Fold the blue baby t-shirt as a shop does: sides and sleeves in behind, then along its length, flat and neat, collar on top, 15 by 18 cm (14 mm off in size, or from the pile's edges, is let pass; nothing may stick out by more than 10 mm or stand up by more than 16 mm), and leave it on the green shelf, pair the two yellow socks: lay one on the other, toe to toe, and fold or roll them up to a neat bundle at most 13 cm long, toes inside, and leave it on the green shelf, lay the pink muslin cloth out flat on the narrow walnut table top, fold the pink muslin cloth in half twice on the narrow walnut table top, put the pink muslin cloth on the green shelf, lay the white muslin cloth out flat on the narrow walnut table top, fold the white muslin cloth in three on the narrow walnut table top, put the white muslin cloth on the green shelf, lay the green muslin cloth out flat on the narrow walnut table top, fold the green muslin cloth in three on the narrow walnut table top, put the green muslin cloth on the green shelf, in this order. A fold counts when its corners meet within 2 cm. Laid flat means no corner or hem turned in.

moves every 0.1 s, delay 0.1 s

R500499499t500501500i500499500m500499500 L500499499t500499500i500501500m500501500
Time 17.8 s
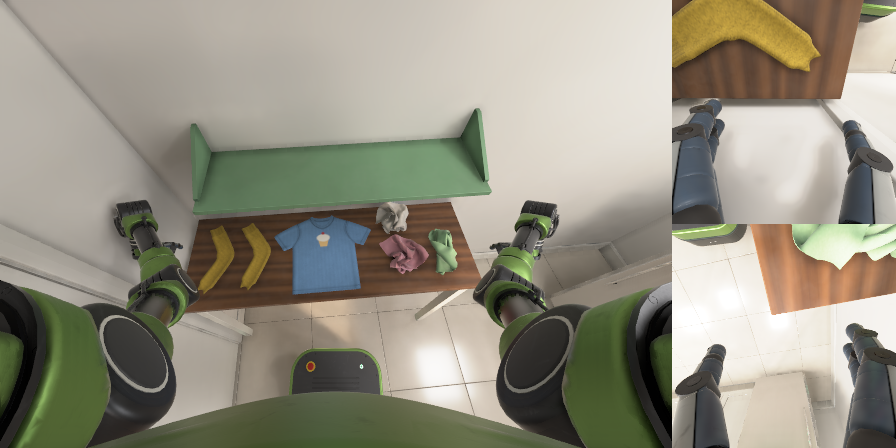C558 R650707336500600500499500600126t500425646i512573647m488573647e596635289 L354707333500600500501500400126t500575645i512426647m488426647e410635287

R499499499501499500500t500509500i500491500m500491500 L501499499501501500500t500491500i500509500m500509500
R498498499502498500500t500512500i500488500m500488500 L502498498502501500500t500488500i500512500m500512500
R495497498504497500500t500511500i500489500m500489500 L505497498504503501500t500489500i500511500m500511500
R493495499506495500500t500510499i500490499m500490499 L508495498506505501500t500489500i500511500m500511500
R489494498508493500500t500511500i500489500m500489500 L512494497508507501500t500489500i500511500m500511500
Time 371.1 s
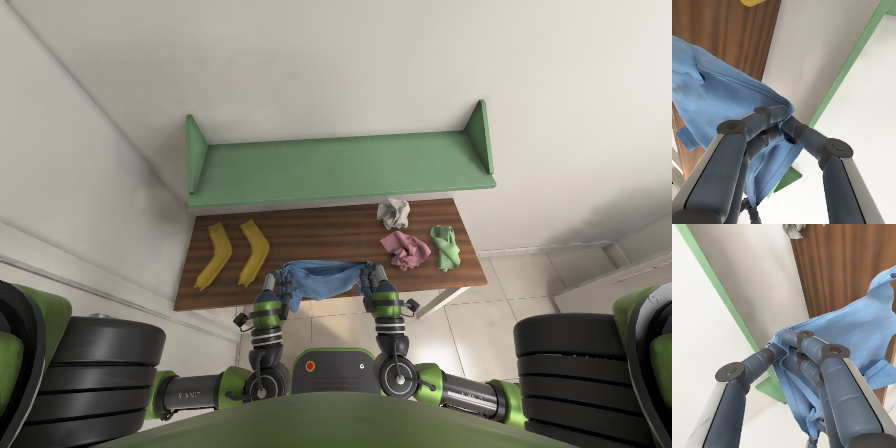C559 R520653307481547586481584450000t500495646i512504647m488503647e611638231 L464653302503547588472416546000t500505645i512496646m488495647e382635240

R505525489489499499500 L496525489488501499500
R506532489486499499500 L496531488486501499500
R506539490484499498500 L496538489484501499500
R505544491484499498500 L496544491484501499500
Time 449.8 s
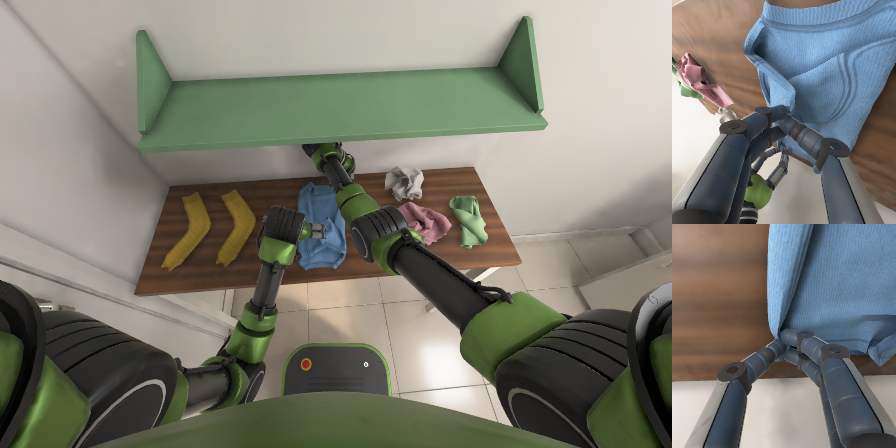C559 R507681400499599510401501487000t500495647i512505648m488505647e525618313 L489669344553576536415549520000t500503646i512495648m488499647e448658248

R499495499501500502500 L498500499
R499493499501501503500 L497500499499500499500
R498491499502501503500 L495501499
R496491499502501504500 L494502499498500499500
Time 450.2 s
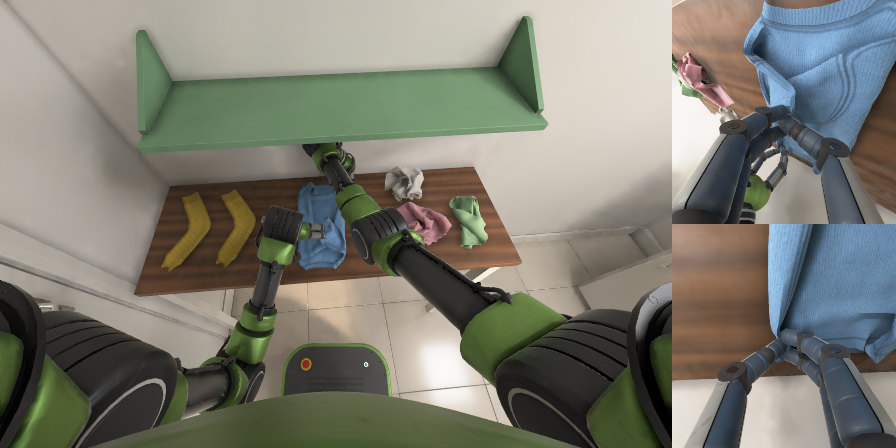C559 R507680400497599511401499487000t500495647i512505647m488505647e526619313 L488670344554576536416551520000t500503646i512495648m488499647e448658248

R493491499502501505500 L493503499498499498500
R490493499503501506500 L492504498497499498500
R488495499503501507500 L491505498497500497500
R486497499503501508500 L490506498496500498500
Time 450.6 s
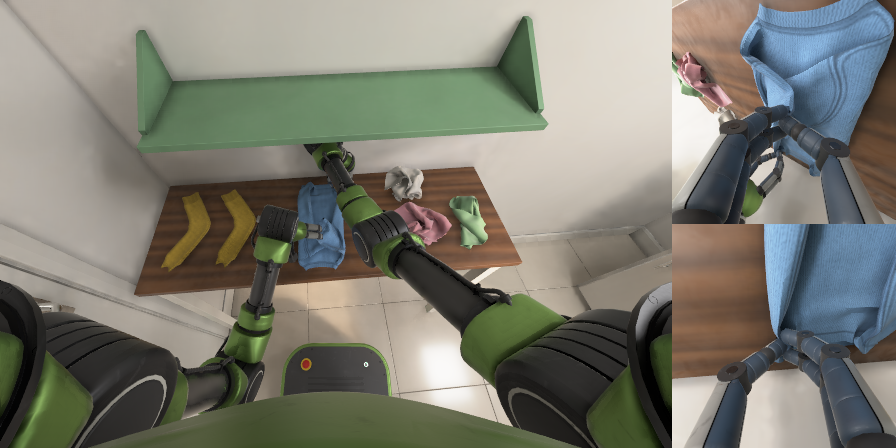C559 R504677401492599514401494488000t500495647i512505647m488505647e526621311 L486671344555576534417553518000t500503646i512495648m488499647e448658247

R486499499502502507500 L491507499496500498500
R487501499501502506500 L492507499496500498500
R489503499500501505500 L493507499497500498500
R491504498500501505500 L495507499497500498500
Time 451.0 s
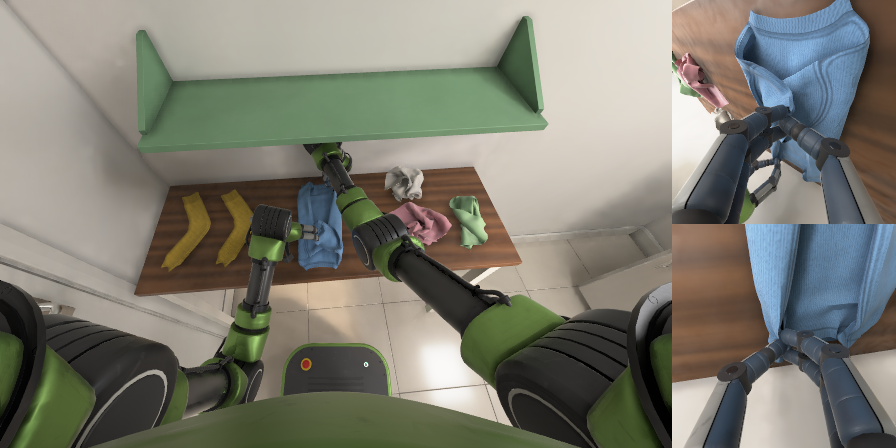C559 R500677401485598516401487490000t500495647i512505647m488505647e526621311 L483673344558576531418556516000t500503646i512495648m488499647e447658247

R493504498 L496505499
R496503498 L498504499498500499500
R497502499500500502500 L498502499
R499501499 L499501499
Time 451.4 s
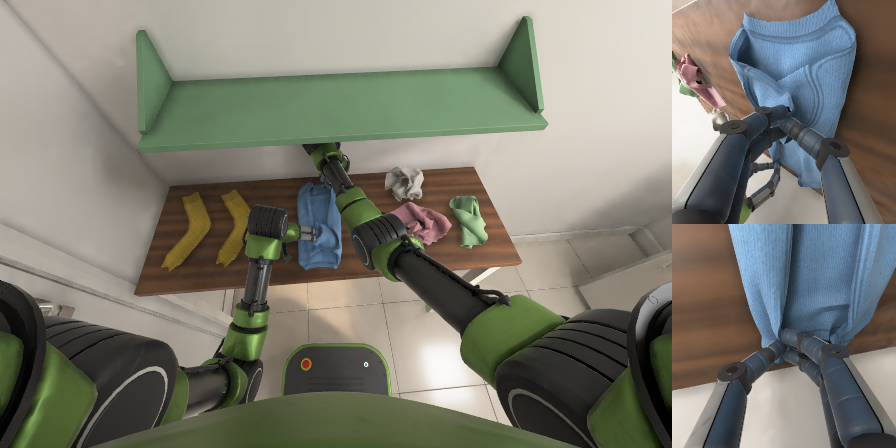C559 R497679400482597516402483491000t500495647i512505647m488505647e526621311 L482675343559576529419557514000t500503646i512495648m488499647e447658247

hold
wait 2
R500499499 L501500499
R499500499 L502500499
R498500499499500500500 L503501500499500499500
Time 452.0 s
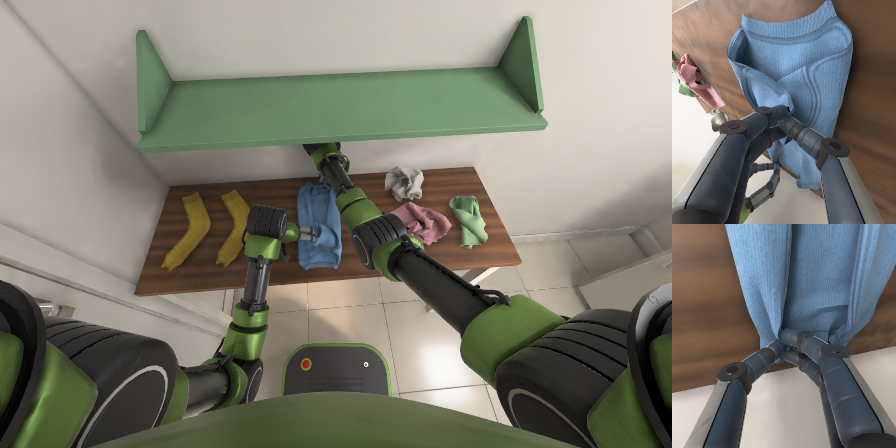C559 R497679400481597516402482491000t500495647i512505647m488505647e526621311 L482675343559576529419557514000t500503646i512495648m488499647e447658247

R497501498 L504502500498501499500
R497501498 L504503500
R496501499499500500500 L504504499498501499500
R497501499 L504503499
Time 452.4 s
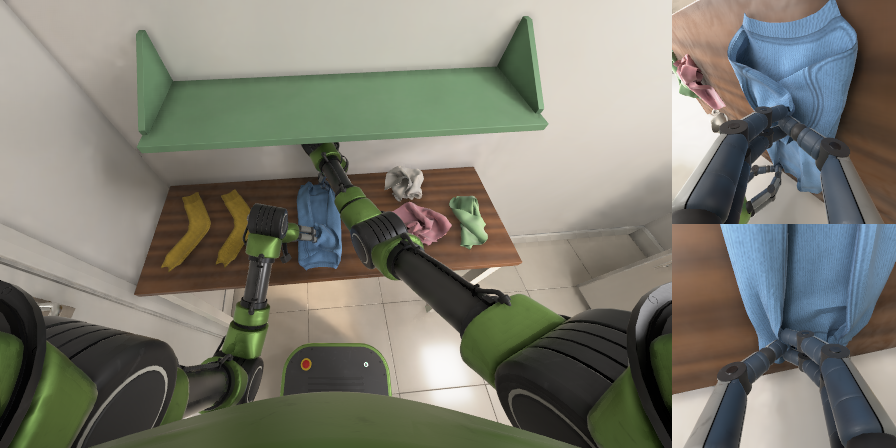C559 R496680400481597515402482491000t500495647i512505647m488505647e525620312 L483677344560576527420559513000t500503646i512495648m488499647e448658248

R498500499
hold
hold
hold
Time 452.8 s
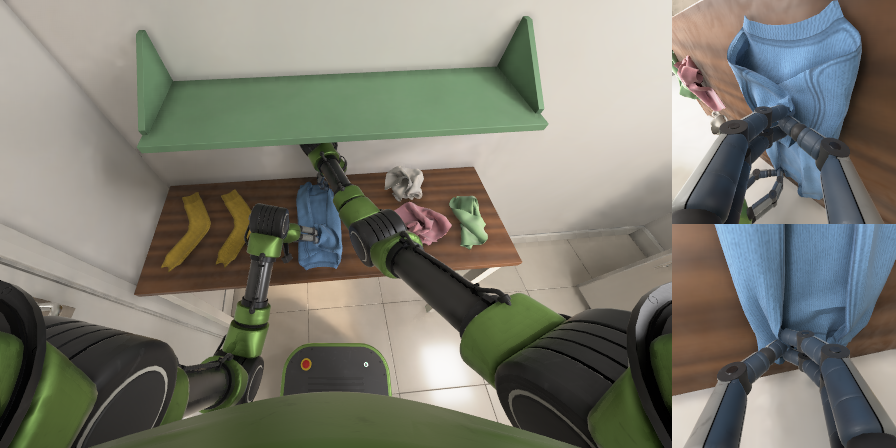C559 R495680400481597514402482491000t500495647i512505647m488505647e525619312 L483677344560575526420559513000t500503646i512495648m488499647e448658249

R496499498500500502500t500523486i500483490m500484491 L498498499t500491495i500509495m500506497
R492497498500500503500t500507494i500496496m500497496 L494496499t500502498i500499497m500496499
R490496497501499504500t500489498i500511499m500511499 L491494499t500513499i500490498m500489499
R490494497502498504500t500484499i500515499m500512499 L490493498500501502500t500517500i500489499m500482500
R492493497504497504500t500481500i500517500m500517501 L490492498500501503500t500517501i500484501m500483501
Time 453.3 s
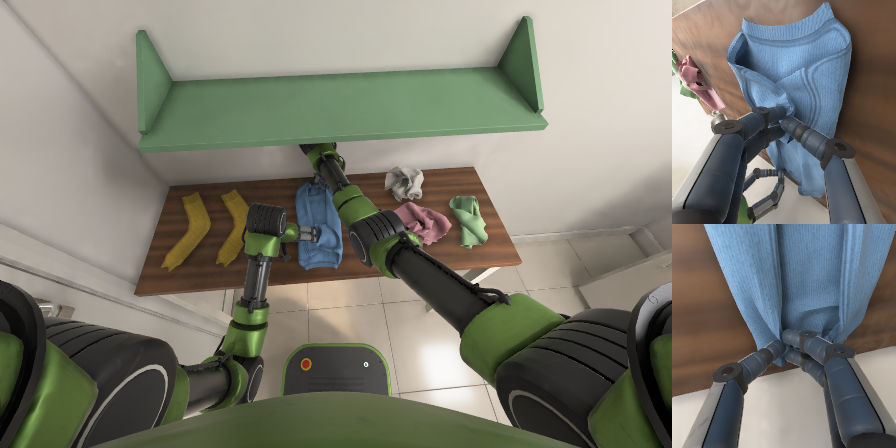C559 R492679400478596515403479490006t500488645i512512646m488511645e524620311 L481676343560576526420559513005t500512645i512490646m488490646e448658249

R494491497505497503500t500488501i500511501m500511501 L490491498501501504500i500489501
R497491496505497503500t500495501i500504501m500506501 L490490498501501504500
R499490495505497502500m500501500 L490490498502502505500
R500490495505497501500t500501500 L490489499502502505500
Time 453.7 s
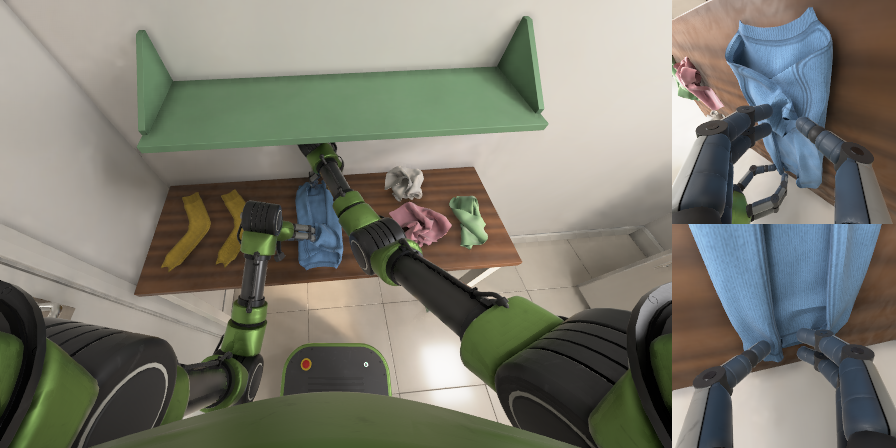C559 R490677399474595519404477486028t500477646i512522647m488522646e525624308 L478673343557578526418555515026t500522645i512479647m488479647e448658249

R500490495505497501500 L491490499503502505500
R501490494505497501500 L492489498503502505500
R501490494505497501500 L492489498503502506500
R501489493505497501500 L492489498503502506500
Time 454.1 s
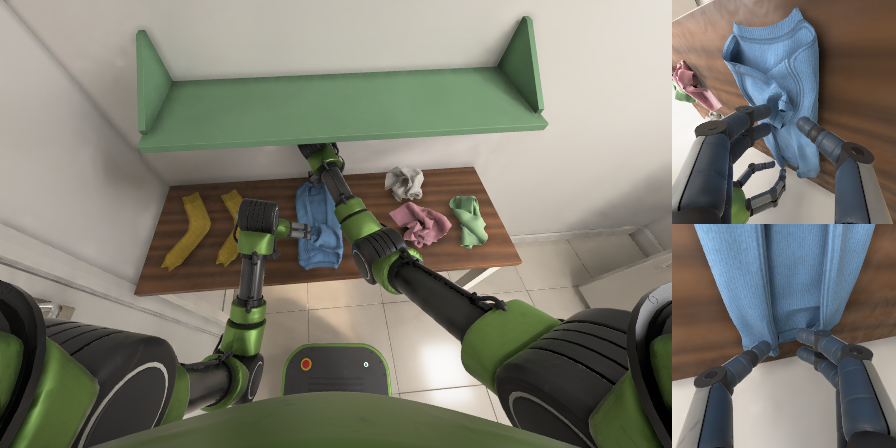C559 R490674398473593523405477481027t500478645i512521647m488521646e527629304 L475670343553580527415550519027t500522645i512479647m488479647e448658250

R501489493505497501500 L492488498503502506500
R502489493505496501500 L492488498503502506500
R502490493504497501500 L493488498502502505500
R501492495503498500500 L495491499502502504500
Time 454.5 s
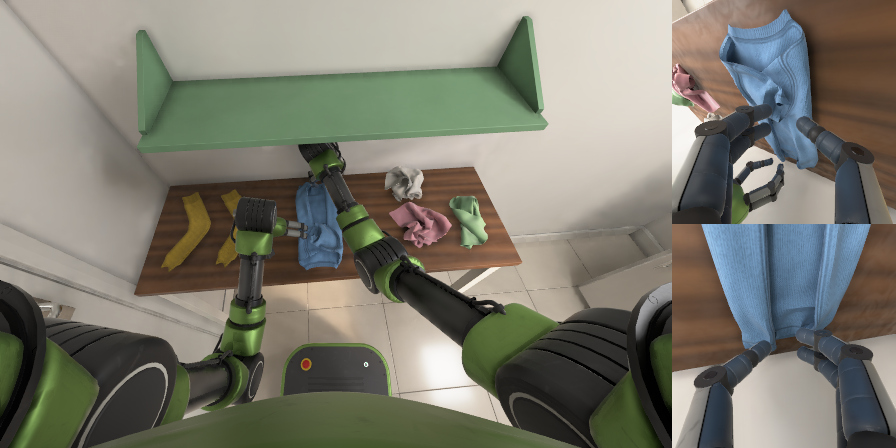C559 R491670396471592527406477476027t500478645i512521647m488521646e528632301 L472666343549583528413544522027t500522645i512479647m488479647e448658250

R501495496502499500500
hold
hold
hold
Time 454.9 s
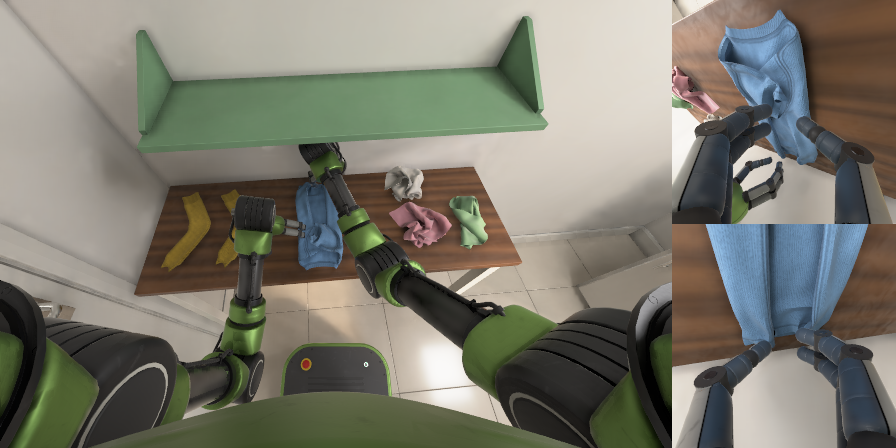C559 R491669395471591529406477475027t500478645i512521647m488521646e528633300 L471665343547583529412542523027t500522645i512479647m488479647e448658251

hold
R502499497501499500500
R504499494501497499500
R508499489503494498500
R511499484504492496500
R515498478506489495500
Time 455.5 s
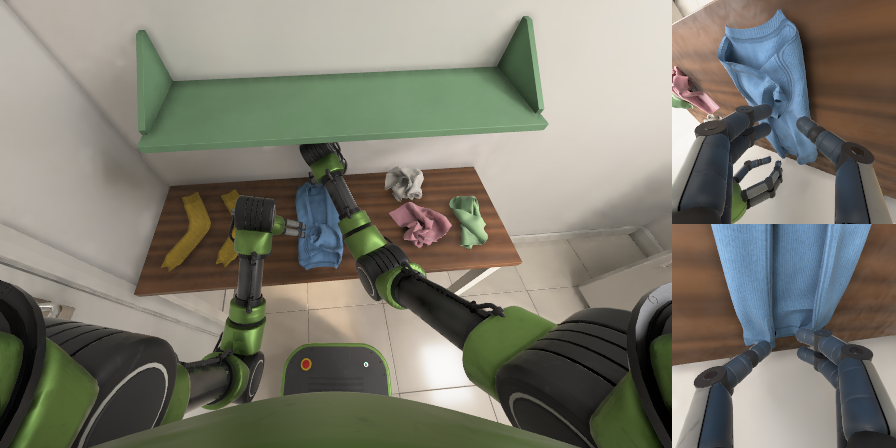C559 R492669394471591529407479471027t500478645i512521647m488521646e530637297 L471665343547583529412542523027t500522645i512479647m488479647e448658251

R518498473507487494500
R521497467509484493500
R523496463509482492500
R524495460509481492500
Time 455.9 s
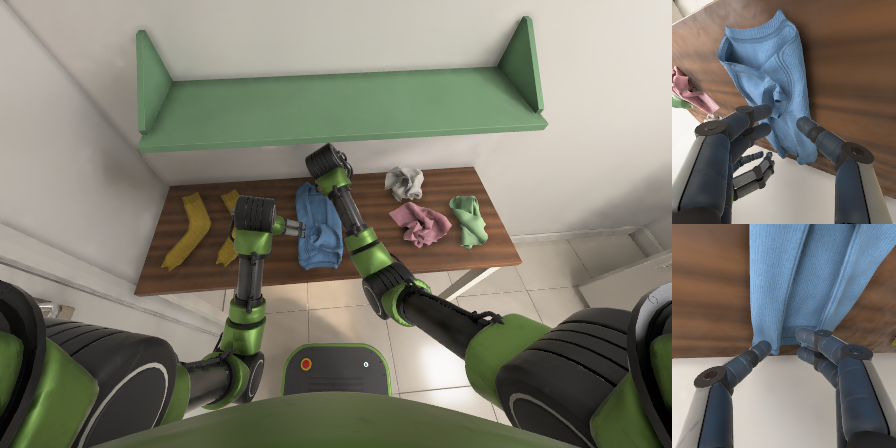C559 R497669385472591532411488456027t500478645i512521647m488521646e535645285 L471665343547583529412542523027t500522645i512479647m488479647e448658251

R523495459508480492500
R522494458507479492500
R521494458506478492500
R520493458504478492500
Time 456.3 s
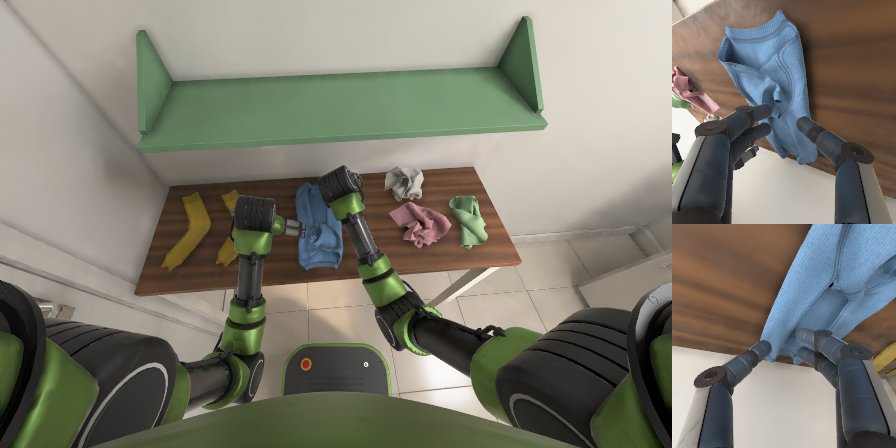C559 R504667373473590534422500437027t500478645i512521647m488521646e543653271 L471665343547583529412542523027t500522645i512479647m488479647e448658251

R519492458503478492500
R517491460503479492500
R515492462503481493500
R512493467503484494500
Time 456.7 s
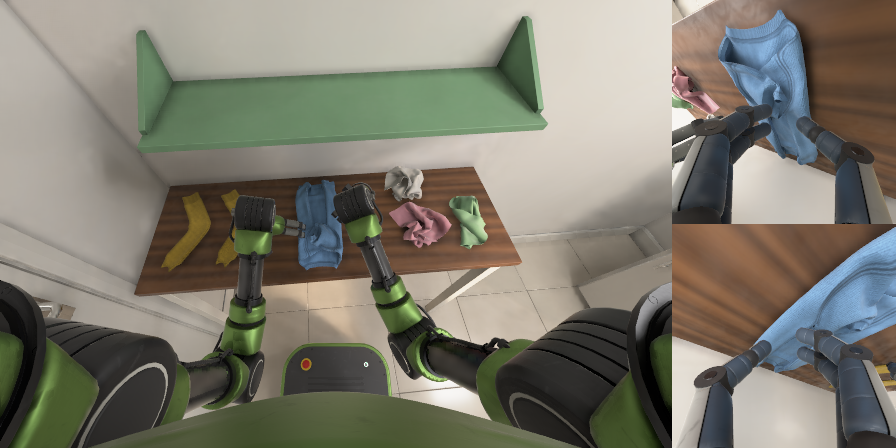C559 R510665360473591531440509421027t500478645i512521647m488521646e549656259 L471665343547583529412542523027t500522645i512479647m488479647e448658251

R510494472502487495500
R507495479501490497500
R505496485501493498500
R503498491501495499500
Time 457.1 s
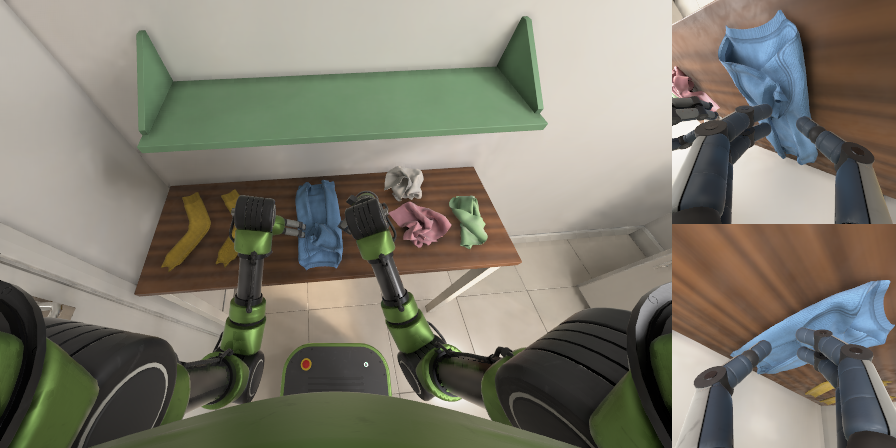C558 R511659354474592529453514413027t500478645i512521647m488521646e552654256 L469661346547583529412542523027t500522645i512479647m488479647e447654254

hold
hold
hold
hold
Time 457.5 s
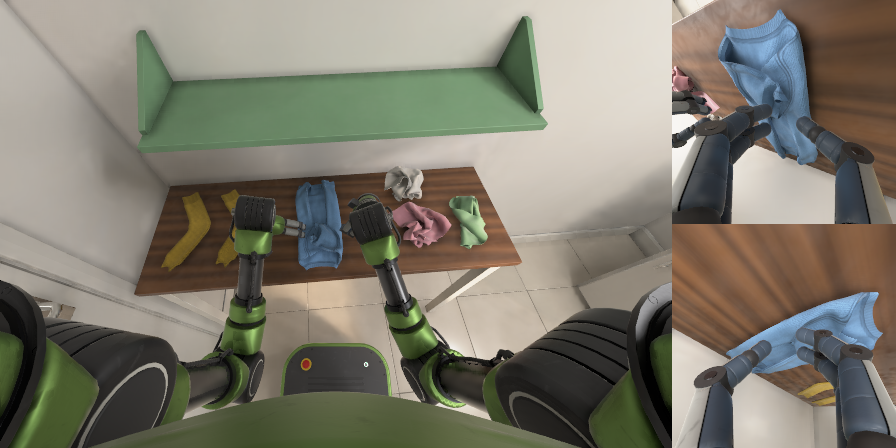C558 R512659353473592529456515411027t500478645i512521647m488521646e552654255 L469661346547583529412542523027t500522645i512479647m488479647e447654254

hold
hold
R499500499
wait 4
R499500498499499499500 Lt500492500i500509500m500508500
R498500495499498499500 Lt500498499i500503499m500502499
R497501492498495498500 L501500499499500499500t500490497i500508498m500508498
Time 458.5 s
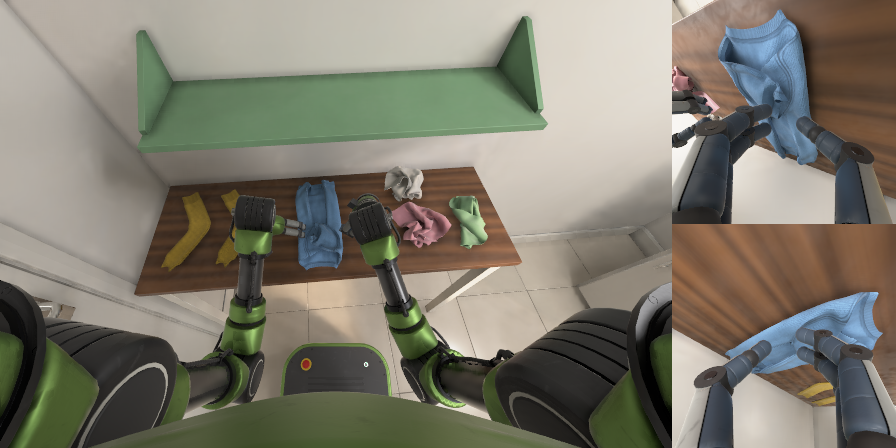C558 R511659353474592528457514411027t500478645i512521647m488521646e552654255 L469661346547583529412542523018t500518645i512483647m488483647e447654254

R495502488497493497500 Lt500496500i500506500m500505500
R493504485496490496500 L502500500t500498501i500504501m500503501
R491507483495488495500 L502500500499500499500t500499502i500503501m500503501
R490509481494486494500 L503501501499500498500i500501500m500501500
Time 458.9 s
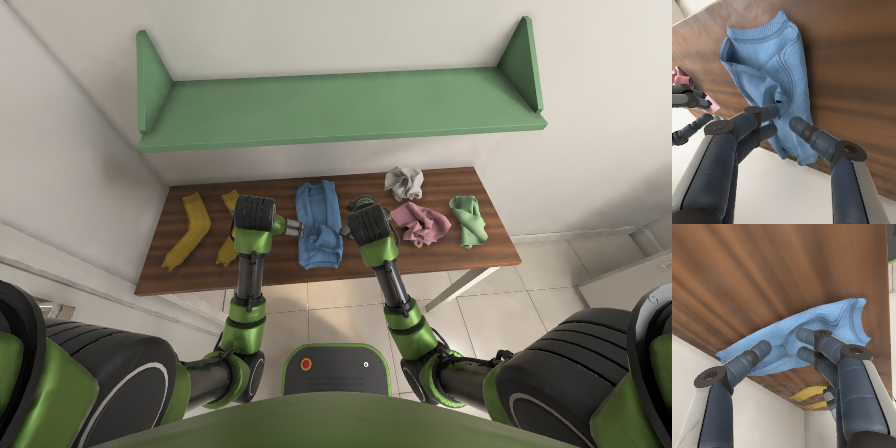C558 R510660349475594523464513408027t500478645i512521647m488521646e552654254 L470662346548583528412543522011t500515645i512487647m488486647e447654254

R489512480494484494500 L505502501499499498500t500492497i500507497m500507497
R488514480493483494500 L506503502499499497500t500497500i500501500m500502500
R488516481493484494500 L508504502498499496500t500495498i500504499m500504499
R489519484494486495500 L512506502497498494500t500493497i500506498m500506498
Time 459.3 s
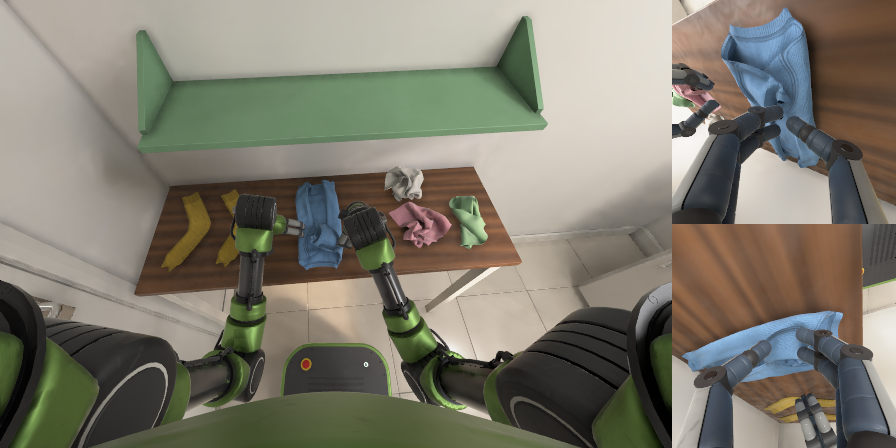C558 R506664343478597512481508402027t500478645i512521647m488521646e553654253 L471662346550582527413545521003t500510644i512491646m488490646e447654255

R490522486495488495500 L515508503496497493500t500502501i500499501m500499501
R493523491496492497500 L516508503i500497501
R497522494 L515508502
R499520497 L512507501t500502501
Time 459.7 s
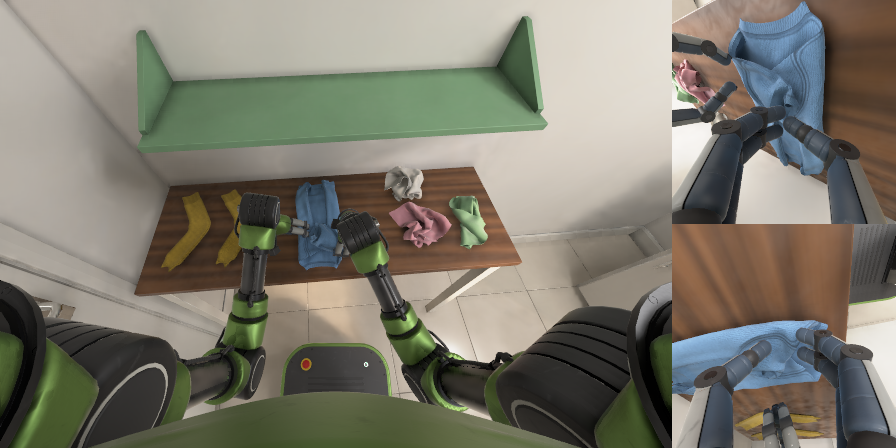C558 R503671339482598504494503400027t500478645i512521647m488521646e553654252 L476665347554580526416551517003t500511645i512491646m488491646e448654256

R500517498 L510506501
R500513499 L507504500
R500509499 L505503500
hold
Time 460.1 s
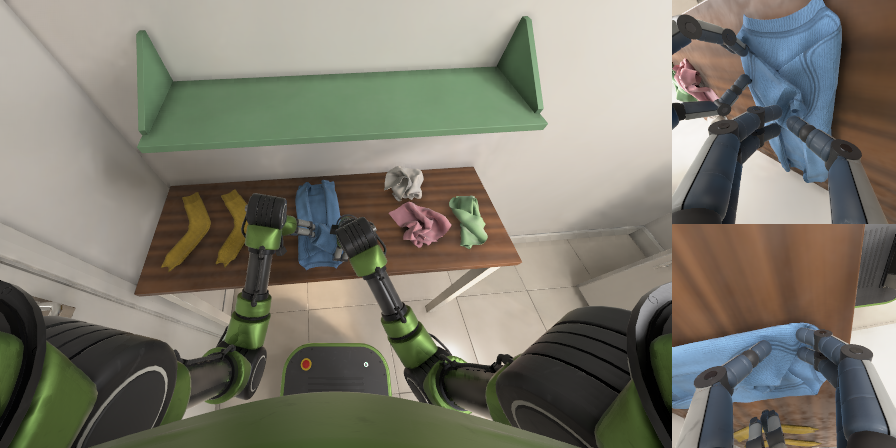C558 R503677339482598504494503400027t500478645i512521647m488521646e554654250 L479667348554580526416552517005t500512645i512489646m488490647e448654256

hold
hold
hold
L501499500
L503499501
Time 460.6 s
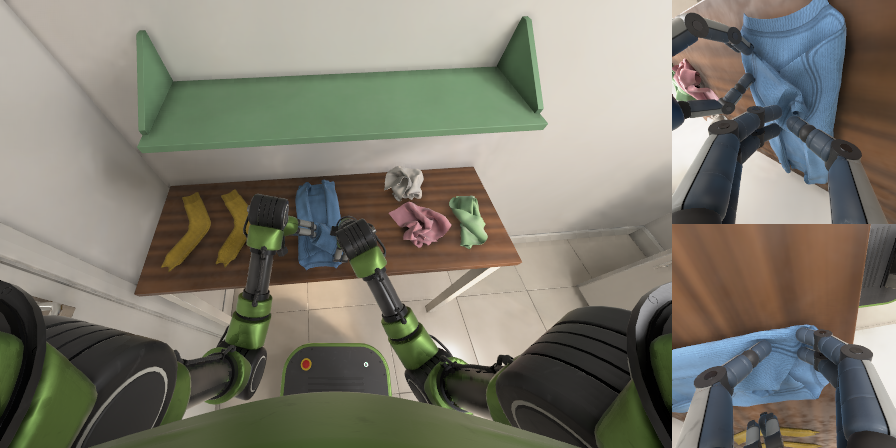C558 R503677338482598504494503400026t500478645i512521647m488521646e554654250 L479667348555580526416552517005t500512645i512489647m488490647e448654256

Ri500500499 L505500502
L508500503
L510501504
L512502504
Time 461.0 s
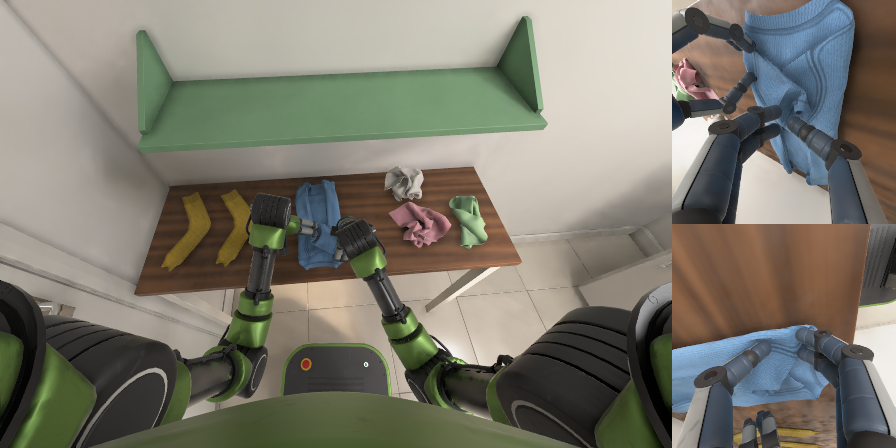C558 R503677338482598504494503400026t500478645i512521646m488521646e554654250 L482668349555580526416552517005t500512645i512489647m488490647e448654257

L513503505
Ri500500501 L513505504
L512506504
L511508502
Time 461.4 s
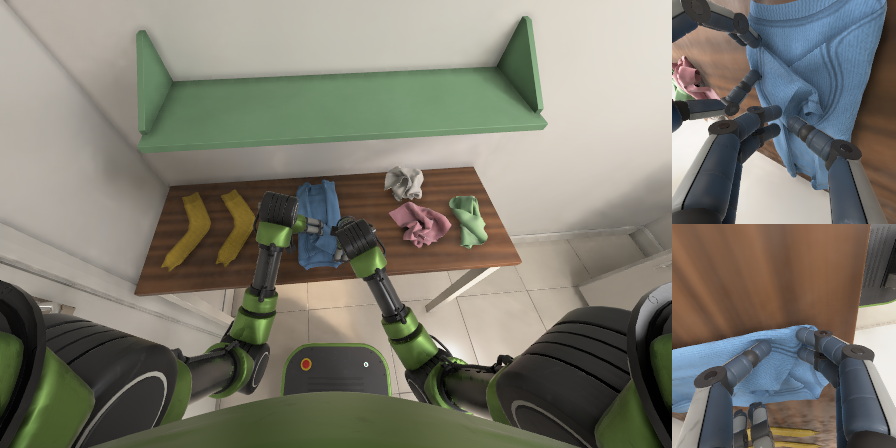C558 R503677338482598504494503400026t500478645i512521647m488521646e554654250 L485669351554580526416552517005t500512645i512489647m488490647e449653259

L510510501
L509513500
L507513500
R500500500 L504511499
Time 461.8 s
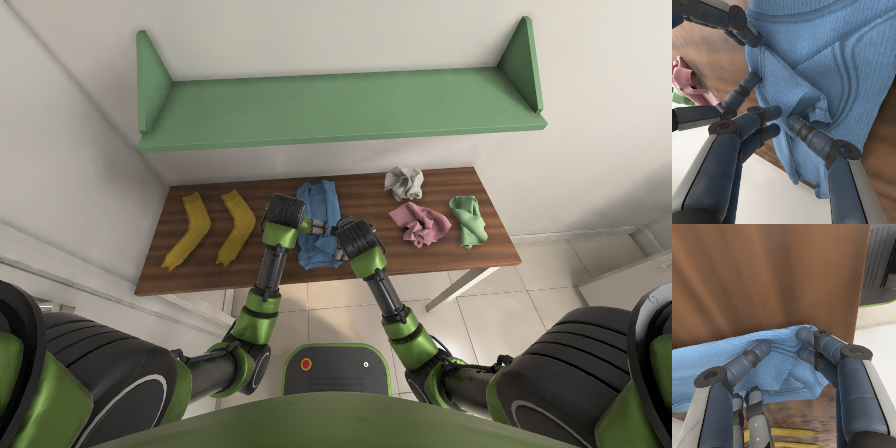C558 R503677338482598504494503400026t500478645i512521647m488521646e554654250 L488673351554580526416552517005t500512645i512489647m488490647e449653258

Ri500501500 L498507497
L492504495
L487501492
L484500491
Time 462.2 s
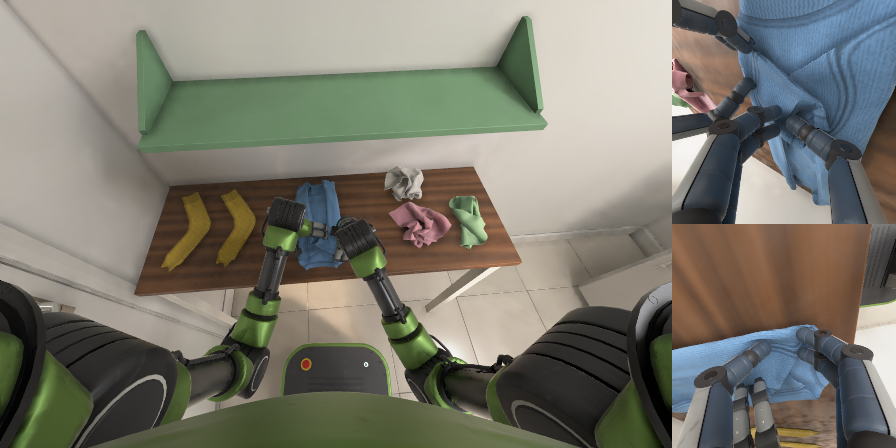C558 R503678339482598504494503400027t500478645i512521647m488521646e554654250 L487675350555580526416552517005t500512645i512489647m488490647e449654256

L483500490
L484500490
L484500490
L485500490
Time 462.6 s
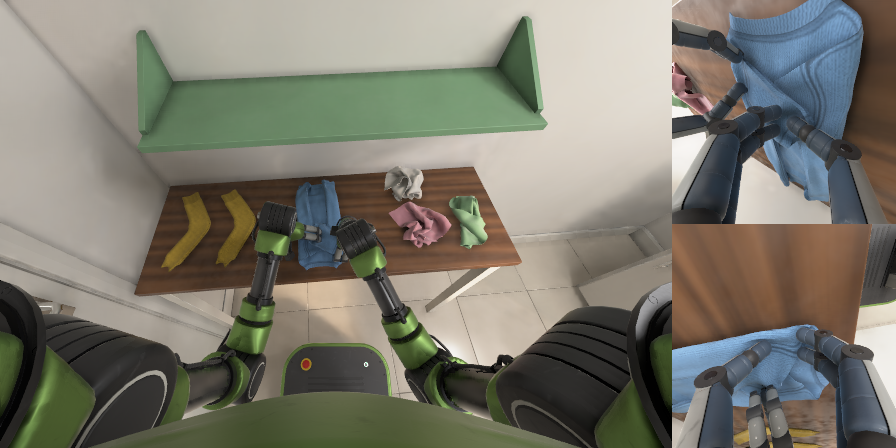C558 R503678339482598504494503400027t500478645i512521647m488521646e554654250 L481675347555580526416552517005t500512645i512489647m488490647e447654252

L486499491
L487498492
L489496493
L491492494
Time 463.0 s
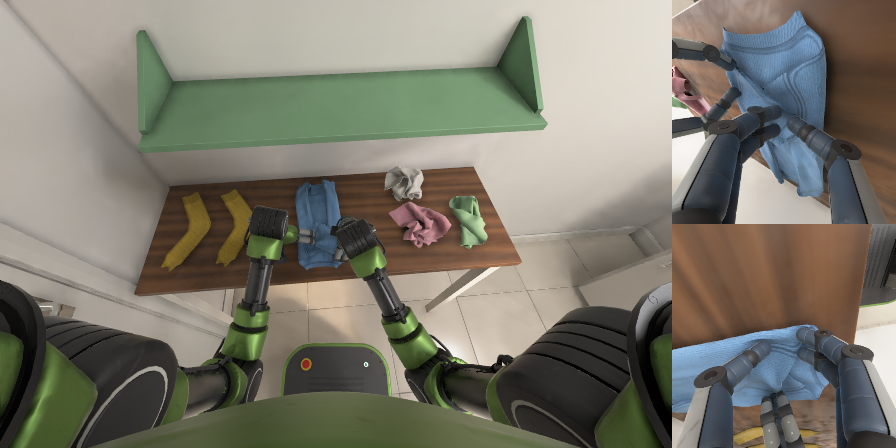C558 R503678339482598504494503400027t500478645i512521647m488521646e554654250 L477675345555580526416552517005t500512645i512489647m488490647e446654249

Ri500500499 L492488496
L493485496
L493483497
L492483498
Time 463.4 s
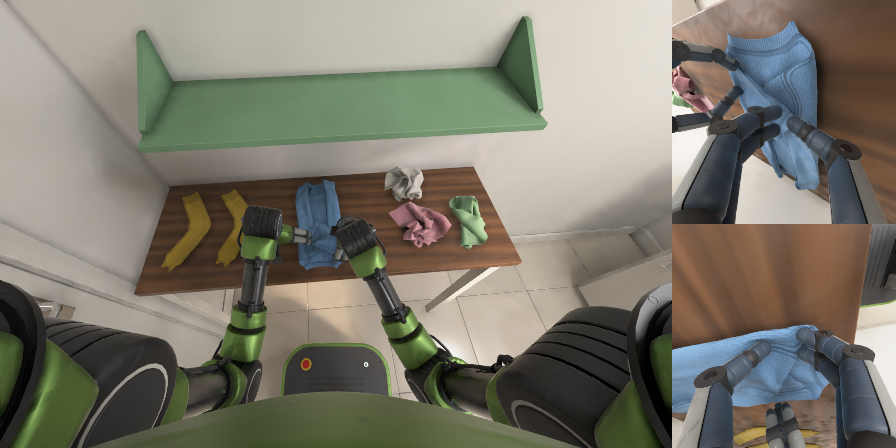C558 R503678339482598504494503400027t500478645i512521646m488521646e554654250 L475671344555580526416552517005t500512645i512489647m488490647e446654250

Ri500500501 L492485500
L491486501
L492487502
L492488502
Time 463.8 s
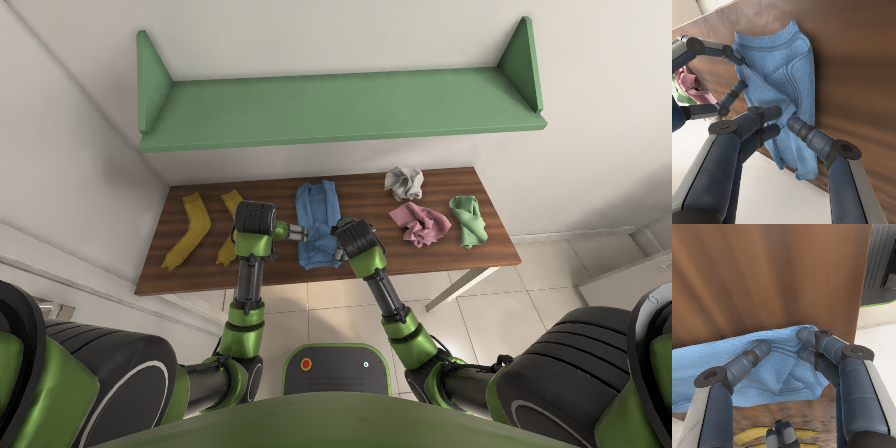C558 R503678339482598504494503400027t500478645i512521647m488521646e554654250 L472666344555580526416552517005t500512645i512489647m488490647e447654252

L493490503
L494492503
L496494502
L497495501
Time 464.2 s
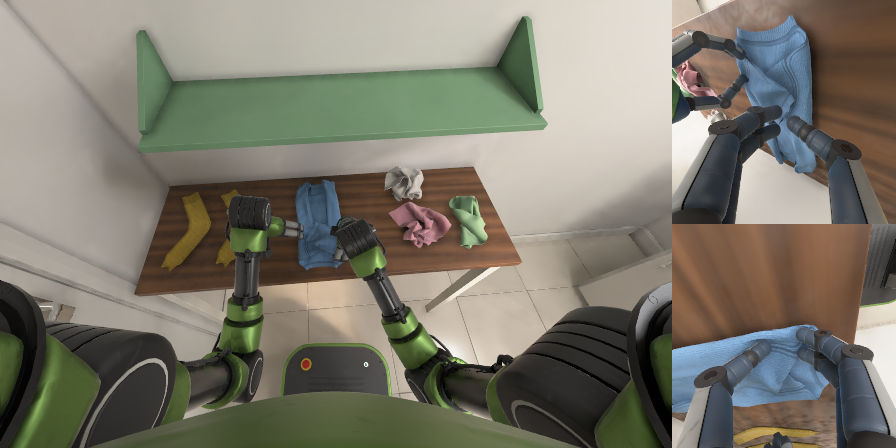C558 R503678339482598504494503400027t500478645i512521647m488521646e554654250 L470663345555580526416552517005t500512645i512489647m488490647e447654254

hold
hold
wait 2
R501497499
R501494499
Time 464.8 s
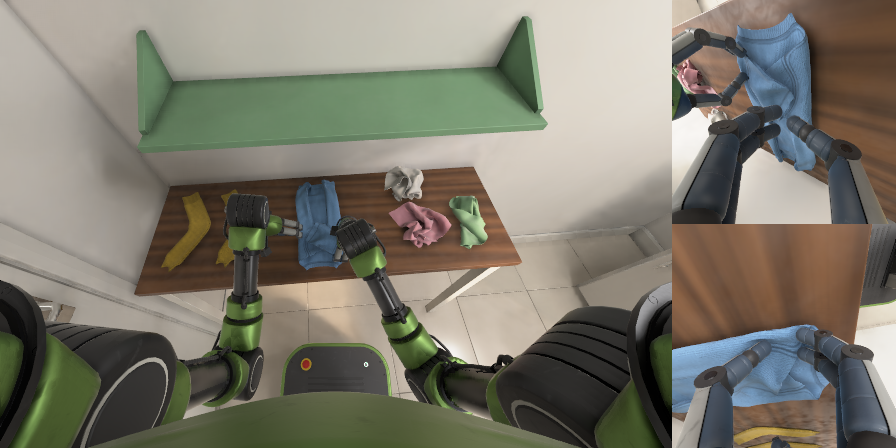C558 R503677339482598504494503400027t500478645i512521647m488521646e554654250 L469663345555580526416552517005t500512645i512489647m488490647e447654255

R501488499
R500484499
R501479500501499500500
R501476502
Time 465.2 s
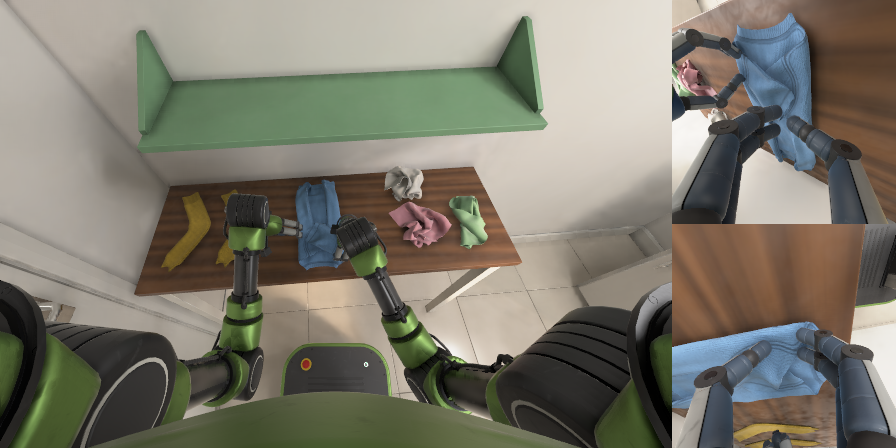C558 R503674339482598504494503400027t500478645i512521647m488521646e553654252 L469663345555580526416552517005t500512645i512489647m488490647e447654255

R502475507502499499500
R502477511503499498500
R503480515504500497500
R502483516504500498500
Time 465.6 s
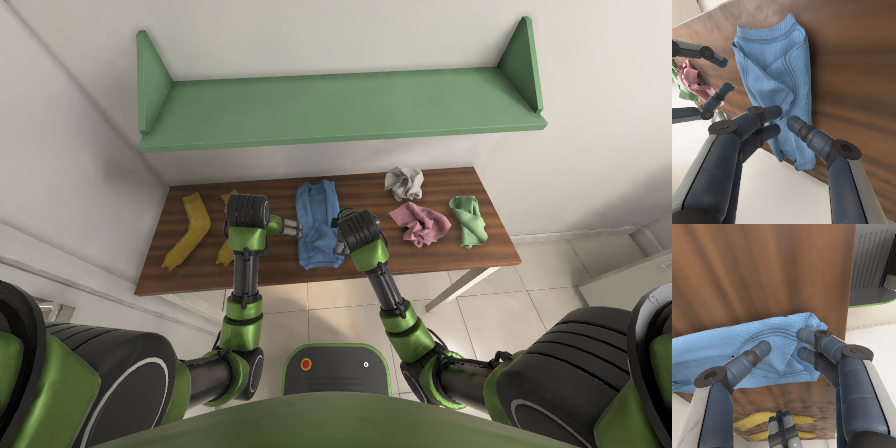C558 R504666342483598506495506400027t500478645i512521647m488521646e551654256 L469663346555580526416552517005t500512645i512489647m488490647e447654255

R502488513503500498500
R501492510
R501496506
R501497503
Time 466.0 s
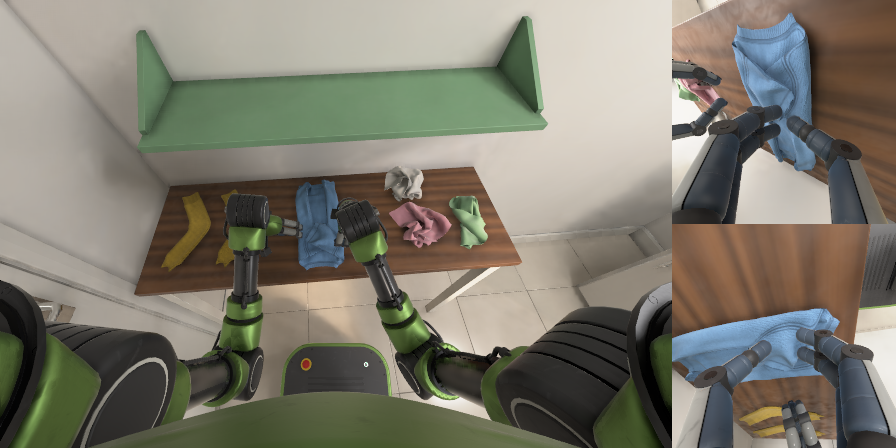C559 R506667343485598509495508400027t500478645i512521647m488521646e550657256 L471667343555580525416552518005t500512645i512489647m488490647e447658252

hold
hold
hold
R500500500t500499500i500501500m500501500 L500499500500501500500t500505500i500496500m500495500
R500500501 L500499501501502501500t500512500i500488500m500488500
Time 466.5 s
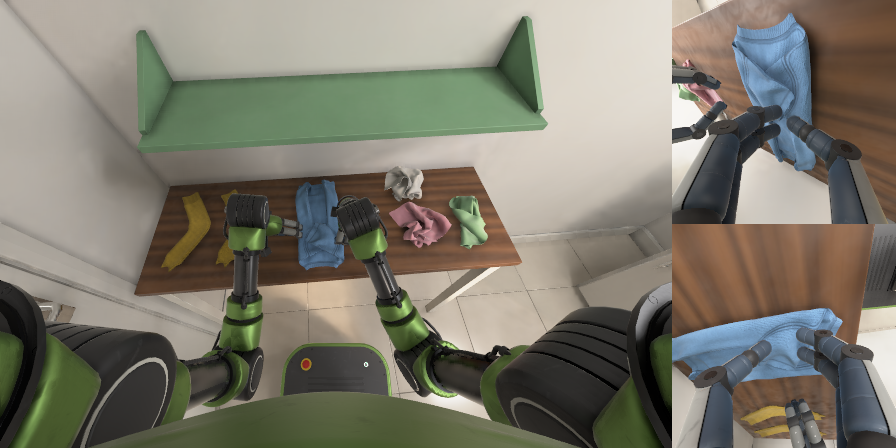C558 R505663346485598509496508400027t500478645i512521647m488521646e549653259 L469663345555580526416552517005t500512645i512489647m488489647e447654255

R500500503500499500500 L500499503502505503500
R499499505 L500499505503507506500
R499500508 L501499507504510508500
R498500512500499500500 L501500510505513510500
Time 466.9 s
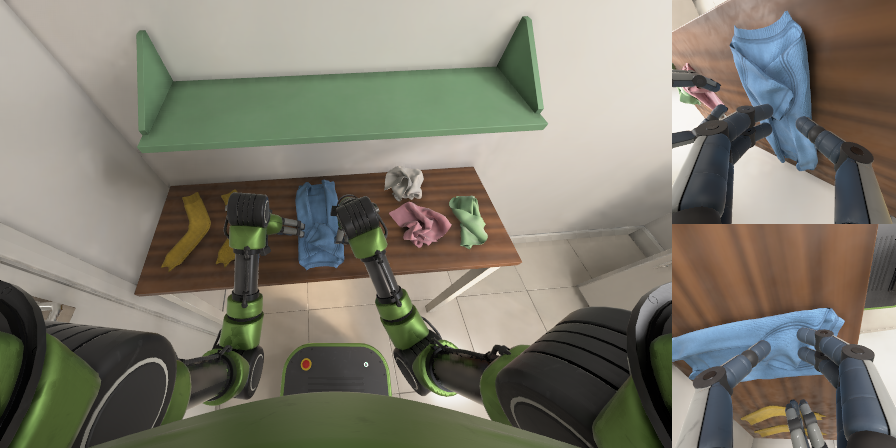C558 R504663347485598509496508400028t500477645i512522647m488522646e549653261 L469663347553581524415548522028t500523645i512478647m488478647e447654256

R498501516500499499500 L501500513506515511500
R497500519 L501500516506517512500
R497501521500498499500 L501500519507518513500
R496501523 L501500521507519514500
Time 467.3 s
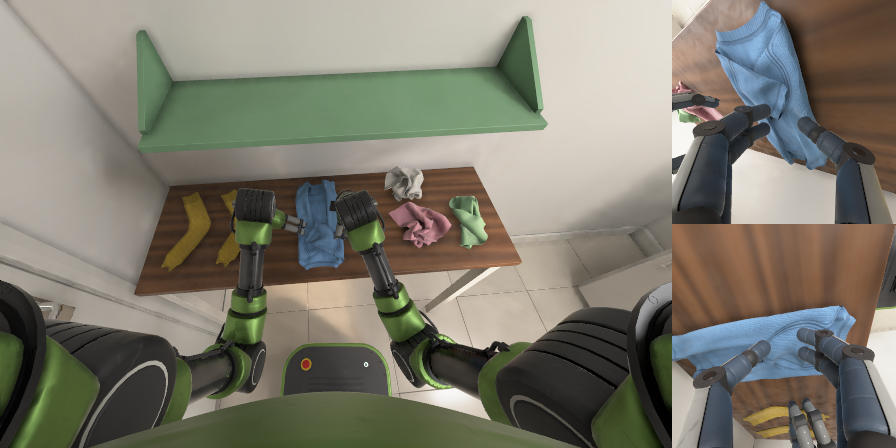C558 R504663353486599508497508400028t500477645i512522647m488522646e546652265 L469663351547586521415536539029t500523645i512478647m488478647e448653260

R496501525 L501500523507519514500
R496501527500499500500 L501499525507519514500
R496501528500499499500 L501500526507519514500
R495501529500498499500 L501500528508519513500
